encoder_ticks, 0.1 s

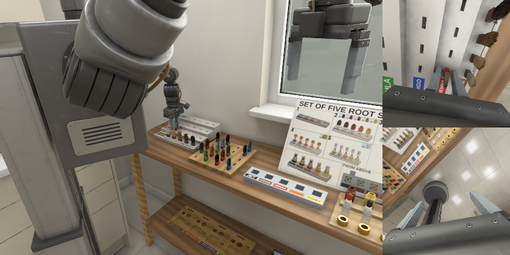R joints -30 140 50 117 -74 40 157, 430 -324 471, 0 0 -100, 0 -100 0, 110. L joints 84 67 -122 98 -54 -7 -124, 405 513 52, 0 0 -100, -89 -45 0, 25. Torso joints 826. Base. Camera 54 -639 584, 33 85 -41, 92 -38 -6
1712,3640,2619,3383,1201,2505,3833,110,3007,2813,664,3162,1438,1967,635,25,826,0,0,2048

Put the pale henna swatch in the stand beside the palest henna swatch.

1713,3640,2619,3384,1201,2504,3833,110,3052,2832,681,3203,1379,1970,673,25,826,0,0,2048
